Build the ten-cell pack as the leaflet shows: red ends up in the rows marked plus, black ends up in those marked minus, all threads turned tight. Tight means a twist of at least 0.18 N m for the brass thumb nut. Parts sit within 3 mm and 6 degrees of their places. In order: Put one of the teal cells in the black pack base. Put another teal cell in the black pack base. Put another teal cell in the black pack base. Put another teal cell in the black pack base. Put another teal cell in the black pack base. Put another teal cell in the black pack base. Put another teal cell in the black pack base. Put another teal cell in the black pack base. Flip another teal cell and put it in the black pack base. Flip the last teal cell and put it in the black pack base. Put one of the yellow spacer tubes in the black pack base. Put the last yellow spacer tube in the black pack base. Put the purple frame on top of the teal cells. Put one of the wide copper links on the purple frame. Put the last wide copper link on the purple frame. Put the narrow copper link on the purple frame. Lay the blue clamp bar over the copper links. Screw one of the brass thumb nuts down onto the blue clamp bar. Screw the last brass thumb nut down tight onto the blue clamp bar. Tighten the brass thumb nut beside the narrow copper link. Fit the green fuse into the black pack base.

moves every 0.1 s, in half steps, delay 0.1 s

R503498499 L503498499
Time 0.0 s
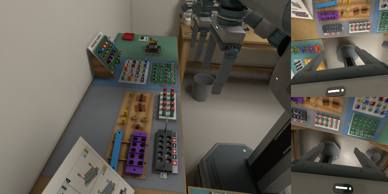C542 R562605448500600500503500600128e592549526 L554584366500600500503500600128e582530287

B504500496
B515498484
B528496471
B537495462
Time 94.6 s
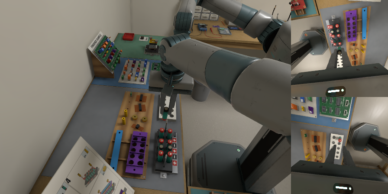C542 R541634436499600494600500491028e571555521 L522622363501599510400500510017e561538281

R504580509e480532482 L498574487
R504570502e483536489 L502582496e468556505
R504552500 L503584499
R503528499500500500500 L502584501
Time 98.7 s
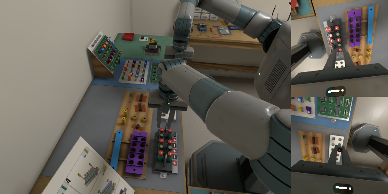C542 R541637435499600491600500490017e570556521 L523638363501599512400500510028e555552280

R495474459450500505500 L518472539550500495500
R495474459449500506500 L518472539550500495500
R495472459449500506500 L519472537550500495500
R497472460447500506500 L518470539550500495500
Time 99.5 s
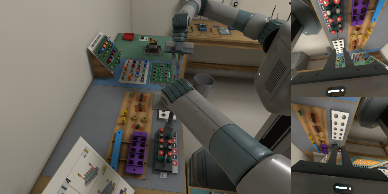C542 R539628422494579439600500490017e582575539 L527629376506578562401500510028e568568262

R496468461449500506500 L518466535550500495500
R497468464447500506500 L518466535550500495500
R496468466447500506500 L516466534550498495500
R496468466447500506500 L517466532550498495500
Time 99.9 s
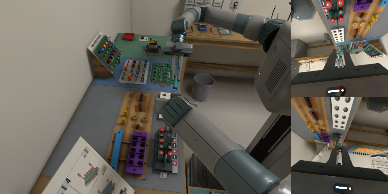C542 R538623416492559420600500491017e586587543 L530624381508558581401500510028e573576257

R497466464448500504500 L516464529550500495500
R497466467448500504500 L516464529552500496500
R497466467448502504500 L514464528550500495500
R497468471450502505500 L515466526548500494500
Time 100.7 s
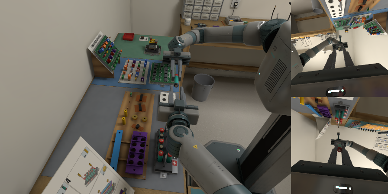C542 R536613405491506401600500491017e594625538 L535613390510506599401500510028e577599255

hold
hold
hold
hold
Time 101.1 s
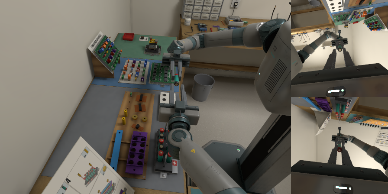C542 R536612404490500400600500490017e594628537 L535612391509500600400500509028e577600255

L503498511
L505498521
L505496532502500501500
L505496537
L505498537
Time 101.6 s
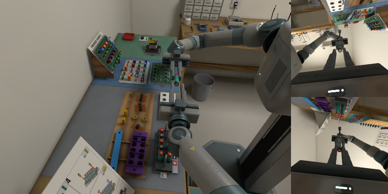C542 R536612404490500400600500490017e594628537 L535612394509500600400500509028e575601257

L506498531
L505498521
hold
hold
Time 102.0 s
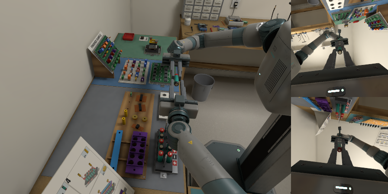C542 R536612404490500400600500490017e594628537 L536612399509500600400500509028e572602259

hold
hold
L502498501500500500480
hold
hold
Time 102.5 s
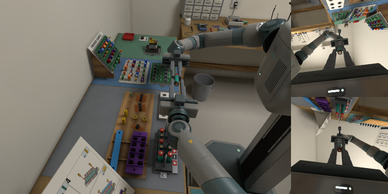C542 R536612404491500400600500491017e594628537 L535612399509500600400500509017e572602259

hold
L504498500
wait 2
R502498501500502500511
hold
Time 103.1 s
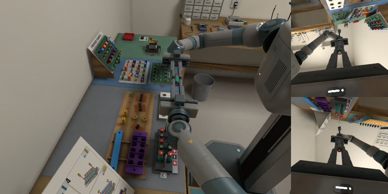C542 R536612404491500400600500491017e594628537 L535612399509500600400500509017e572602259

hold
hold
R503500506502500501500 L503500499497500501500
R503500520507500499500 L500500496490500501500
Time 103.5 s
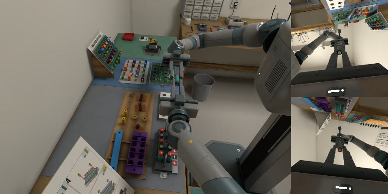C542 R536612404490501401599500490028e594628537 L536612399509500600400500509017e572602259

R504500539517500498500 L499504488480500503500
R505500557529500497500e507414547 L499506481471500503500
R506502574538500498500e511392556 L498508474461500504500
R505502587543500496500e514384553 L497510469457500504500
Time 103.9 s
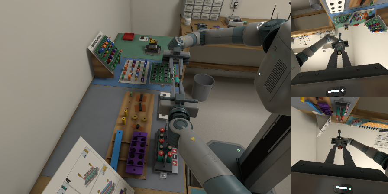C542 R536612409490508401599500490028e595622541 L535612398510508599400500510017e572597258

R505504596546500495500e523388551 L497512464452500506500
R505504600548500494500 L496512461450500505500
R505504600548500494500 L496512461450500505500
R507504601550500495500 L495512459450500505500
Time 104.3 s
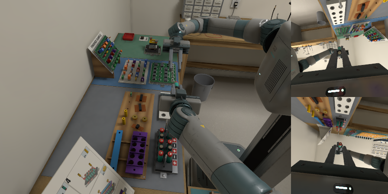C542 R537613425491535407599500490028e600600551 L535615391509536593400500510017e572578257

R507502601550500495500 L495512459450500505500e491416516
R506502603550500495500 L495510459450500505500
R506500603548500494500 L495510459449500506500
R505502605548500494500 L494510456449500506500
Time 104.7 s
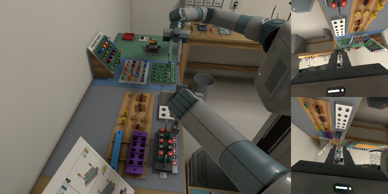C542 R537614440492557418599500490028e602590554 L534617386508557582401500510017e572569258

R507500606550500495500 L494510456450500505500
R507500606550500495500e499440497 L495508454450500505500
R507498606550500495500e499442497 L495506454450500505500e480428541
R507498606550500495500e497446494 L495506454449500506500e480424546
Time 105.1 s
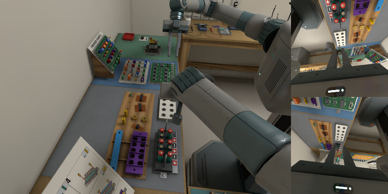C542 R538614457493577436599500490028e604580555 L533618379507578563401500510017e570558262

R506496608550500495500e495450493 L493502453452500506500e480422550
R507498606550500495500e493456492 L496504452450500505500
R506496608548500494500e493462492 L494504452450500505500
R506494608548500494500e493464492 L494502452449500506500
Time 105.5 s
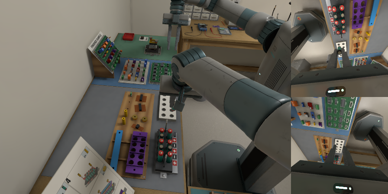C542 R538614474495591460599501490028e604572555 L532620371504592539401500510017e567546270

R508494604548500494500e493466492 L496506452452500506500
R506492599546500495500e493470492 L495514454453500507500
R507492583540500497500e491474491 L498534462461500504500e467484553
R505492566531500497500 L498556474473500504500e460524533
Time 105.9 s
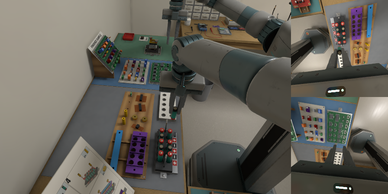C542 R539613491498599485600500490028e604567554 L530621364501599512400500510017e564536279

R504494543522500498500 L501574485
R501496523 L501584494
R502498508 L502586496
L503586499
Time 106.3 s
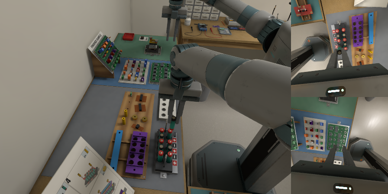C542 R539613500500600499600500490028e604564553 L530633360500600500400500510017e557542283

L503580499e472560501
L503568499e475560500
L503550499
hold
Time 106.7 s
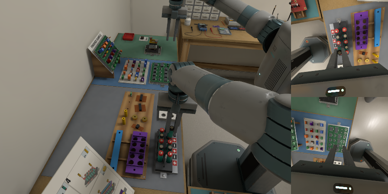C542 R539613501499600500600500490028e604564553 L530646360500600500400500510017e553550283

hold
hold
hold
hold
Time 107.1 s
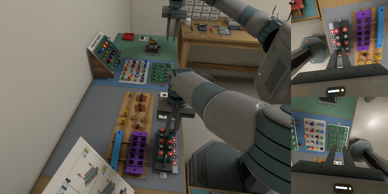C542 R539613500499600500600501490028e604564553 L530649360500600501400500510017e553551283

hold
hold
R501498498 L501498498
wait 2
L501508498
L501518498
L501530498
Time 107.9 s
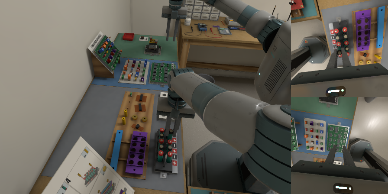C542 R539613500499600499600500490028e604564553 L530649360500600501400500510017e553552283

L503536499
L503538499
L503534499
L503522499
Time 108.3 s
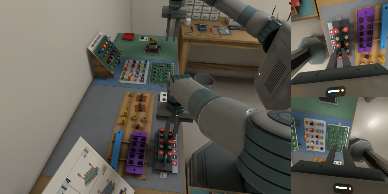C542 R539613500499600499600500490028e604564553 L530655360500600501400500510017e551555284

hold
hold
R501500498
R501500498
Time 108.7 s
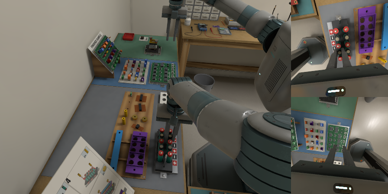C542 R539613500499600499600501490028e604564553 L530657360500600500400500510017e550556284

hold
L503502499500500500510
L503502499500500500507
hold
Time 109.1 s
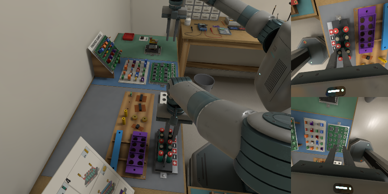C542 R539613500499600499600500490028e604564553 L530657360500600500400500510027e550556284

L501500498
hold
hold
hold
hold
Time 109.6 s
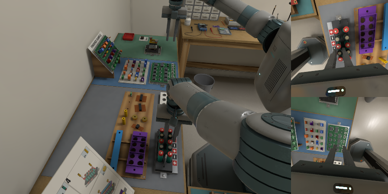C542 R539613500499600499600500490028e604564553 L530658360500600500400500510024e550557284

L503480499
L500462500
L492436507e508464507
L476422514
L446430532
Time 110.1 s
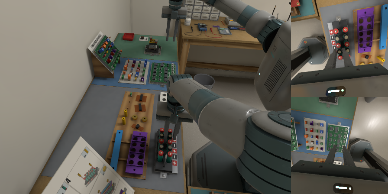C542 R539613500499600500600500490028e604564553 L529651360500600500400500510024e552552284

L415452547
L393482560
L383502566e443512597
L380514567e443520601
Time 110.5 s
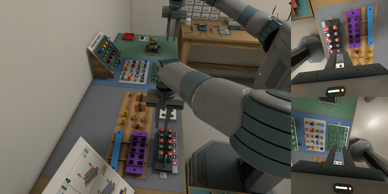C542 R539613500499600500600501490028e604564553 L515644368500600500400500510024e546551295

L379516569499500502500e445526607
L379518569e448534608
L382520568e452540610
L390530561
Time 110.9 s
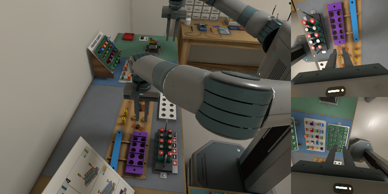C542 R539613500499600500600501490028e604564553 L498646377501600500400501510024e539554307

L404538552
L433546536
L459546521
L482534508
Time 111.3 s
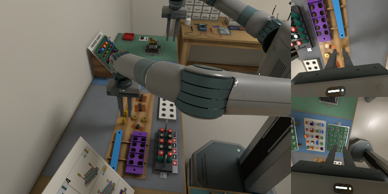C542 R539613501499600499600500490028e604564553 L481653387501600500400501510024e532563324

hold
hold
hold
hold
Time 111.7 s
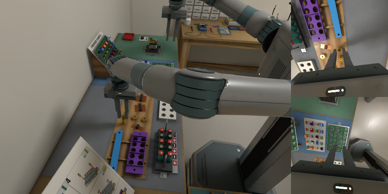C542 R539613500499600499600501490028e604564553 L479656388500600500400500510024e532564325

hold
hold
L502498496
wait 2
L502514496
L504530497
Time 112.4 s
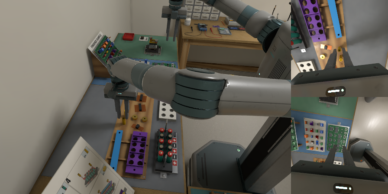C542 R539613500499600499600500490028e604564553 L479656388500600500400500510024e532564325

L504544497
L503544499
L501532498502500501500
hold
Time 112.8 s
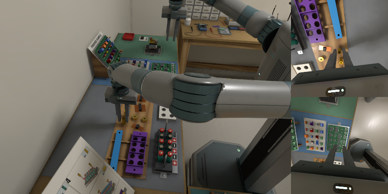C542 R539613500499600499600500490028e604564553 L479663388500600500400500510024e531567325

hold
hold
L503498499
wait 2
L501498498500500500476
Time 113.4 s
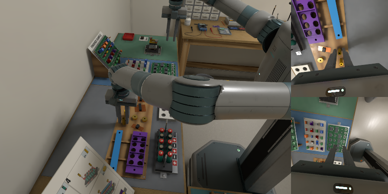C542 R539613500499600499600500490028e604564553 L479664388500600500400500510024e531569325

hold
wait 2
L503496499
L503480499
L504460497
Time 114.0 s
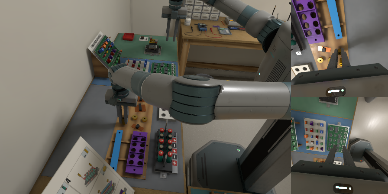C542 R539613500499600499600500490028e604564553 L479664388500600500400500510014e531569325

L512434486e509458487
L523416469e515446467
L544414444
L563420421
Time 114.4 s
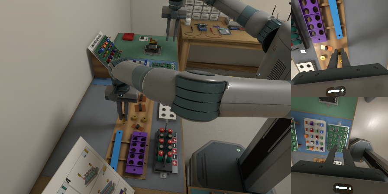C542 R539613500500600499600500490028e604564553 L481654385500600500400500510014e534560320

L578434401
L586444392
L589450386
L590452387e568470382
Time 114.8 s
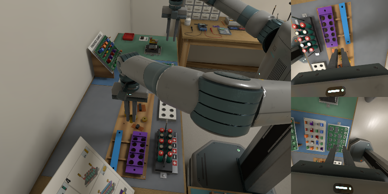C542 R539613500499600499600500490028e604564553 L493643370499600500400499510014e542553300

L590454387
L590454387
L590454387
L590458387
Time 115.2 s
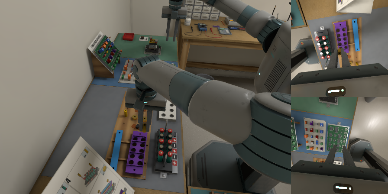C542 R539613500499600499600500490028e604564553 L505637355499600501400499510014e552550285

L585474393
L576494405e579518413
L556520430e552524442
L534534457
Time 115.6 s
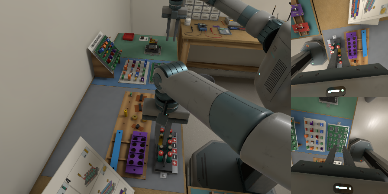C542 R539613500499600499600500490028e604564553 L519632338499600501400499510014e567552267

L517530482
L507518495
hold
hold
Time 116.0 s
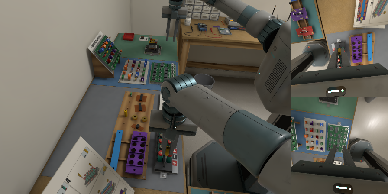C542 R539613500500600500600500490028e604564553 L523637332500600500400500510014e570555263

hold
hold
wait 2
L501498503
hold
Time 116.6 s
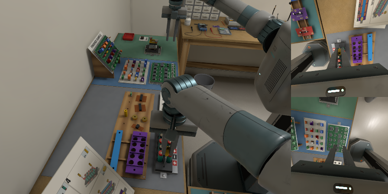C542 R539613500499600500600500490028e604564553 L523637332500600500400500510014e570555263

hold
hold
hold
L503502499
L503508499
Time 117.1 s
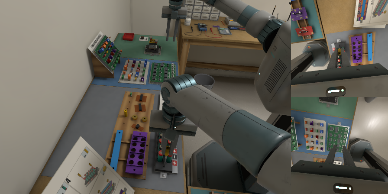C542 R539613500499600500600500490028e604564553 L523637333500600500400500510014e570555263

L503512499
L502514501
hold
hold
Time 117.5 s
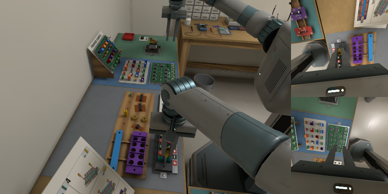C542 R539613500499600500600500490028e604564553 L523639333500600500400500510014e570555263

hold
L503498499
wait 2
L503516499
L502534501
L503560499e485534503
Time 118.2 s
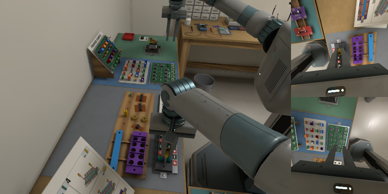C542 R539613500499600500600500490028e604564553 L523641333500600500400500510014e569557263

L503576499e479550505
L503578499
L502570501
R503498499 L502552501
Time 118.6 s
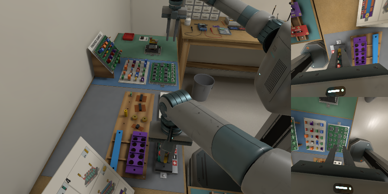C542 R539613500499600500600500490028e604564553 L523652333500600500400500510014e567564263

L502536501
L503524499
L503518499
L503512499
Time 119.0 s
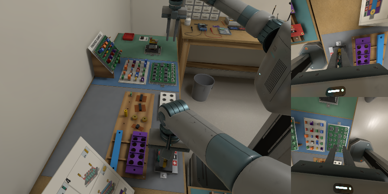C542 R539613500499600500600500490028e604564553 L523659333500600500400500510014e566566263

hold
hold
hold
L502498501500498500510
hold
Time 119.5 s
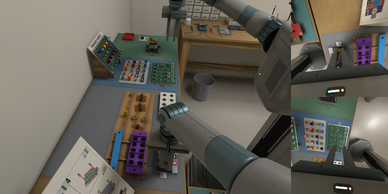C542 R539613500499600500600501490028e604564553 L523660333500600500400500510014e566567263

hold
hold
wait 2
L503482499
L503462499
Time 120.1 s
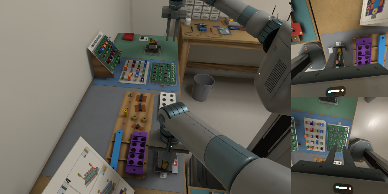C542 R539613500499600500600500490028e604564553 L523660333500600500400500509024e566567264

L503434499
L501412503e511458501
L493392512e503450511
L485384528e490440527
